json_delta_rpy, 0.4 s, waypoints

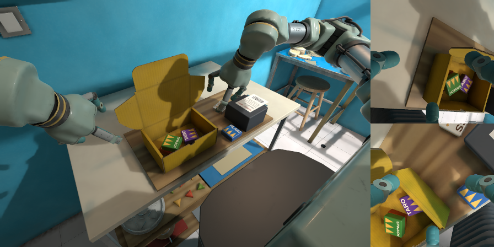R 465 -167 158, 34 7 -94, -91 -20 -35, 86, tips 0 -51 147, 44 26 147, -44 26 147. L 492 221 208, 47 -33 -82, 67 -47 58, 86, tips 0 51 147, 44 -25 147, -44 -25 147. Base. Camera 110 213 503, 62 -40 -67, -56 -83 -3

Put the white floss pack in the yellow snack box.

{"right": {"position": {"x": 98.2, "y": -104.7, "z": -61.8}, "rotation": {"roll": 1.8, "pitch": -7.4, "yaw": -8.1}, "grip": 0.61, "thumb": {"thumb_x": 0.0, "thumb_y": 0.3, "thumb_z": 0.0}, "index": {"index_x": -0.4, "index_y": 0.2, "index_z": 0.0}, "middle": {"middle_x": 0.5, "middle_y": 0.3, "middle_z": 0.0}}, "left": {"position": {"x": 0.1, "y": -0.4, "z": 0.0}, "grip": 0.61, "thumb": {"thumb_x": 0.0, "thumb_y": -0.4, "thumb_z": 0.2}, "index": {"index_x": 0.4, "index_y": -0.3, "index_z": -0.1}, "middle": {"middle_x": 0.4, "middle_y": 0.4, "middle_z": 0.2}}}
